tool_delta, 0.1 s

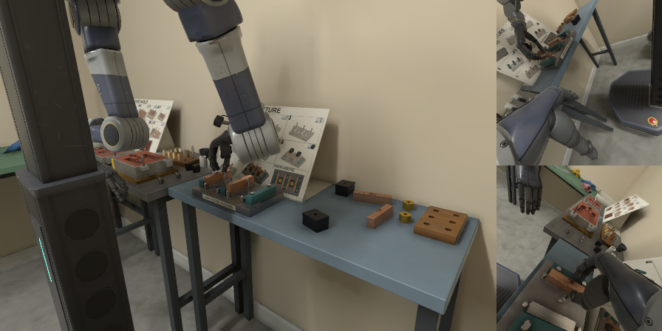R -107 303 960, -8 99 -6, -72 -2 69, 25, tips 15 27 124, 24 66 125, 6 69 125, -10 43 56, -22 41 51. L -479 367 887, 0 100 0, -100 0 -1, 96, tips 15 12 123, 21 -106 124, 4 -106 125, -13 -107 122, -28 -104 102. Base. Camera 1203, -1 30 96, 100 4 0

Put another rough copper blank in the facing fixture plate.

R498479473500498500501t500499500i500501500m500498500r500498505l500498504 L500500500500500500500
